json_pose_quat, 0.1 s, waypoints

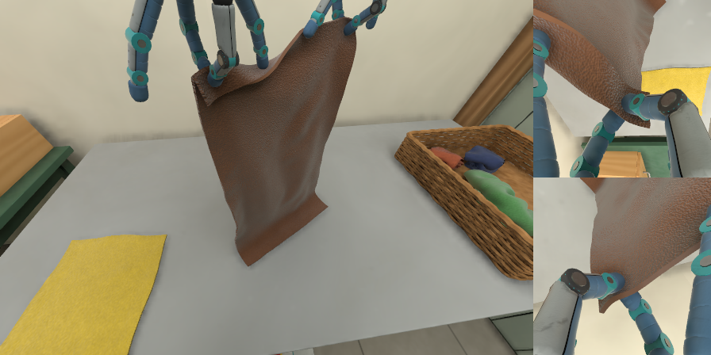R 521 -179 440, 16 10 -98, 84 51 18, 0, tips 0 -6 120, 84 0 118, 0 4 118, -75 0 122. L 398 26 417, 17 10 -98, -83 -53 -20, 0, tips 0 9 120, 76 0 122, 0 -5 118, -76 0 122. Base. Head -7 46. Camera 156 -10 490, 69 -8 -72, -12 -99 0
{"right": {"position": [0.521, -0.179, 0.440], "rotation": [0.045, 0.487, 0.868, 0.081], "gripper": 0.000, "thumb": [0.000, -0.006, 0.120], "index": [0.084, 0.000, 0.118], "middle": [0.000, 0.004, 0.118], "ring": [-0.075, 0.000, 0.122]}, "left": {"position": [0.398, 0.026, 0.417], "rotation": [0.087, -0.872, 0.479, -0.051], "gripper": 0.000, "thumb": [0.000, 0.009, 0.120], "index": [0.076, 0.000, 0.122], "middle": [0.000, -0.005, 0.118], "ring": [-0.076, 0.000, 0.122]}, "base": [0.000, 0.000, 0.000], "head": [-0.120, 0.801]}

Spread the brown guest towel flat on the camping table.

{"right": {"position": [0.534, -0.171, 0.428], "rotation": [0.057, 0.482, 0.869, 0.096], "thumb": [0.000, 0.010, 0.107], "index": [0.085, 0.000, 0.118], "middle": [0.000, -0.018, 0.100], "ring": [-0.076, 0.000, 0.122]}, "left": {"position": [0.412, 0.035, 0.405], "rotation": [0.104, -0.870, 0.479, -0.058], "thumb": [0.000, -0.008, 0.108], "middle": [0.000, 0.018, 0.099], "ring": [-0.075, 0.000, 0.122]}, "base": [0.000, 0.000, -0.001], "head": [-0.119, 0.799]}
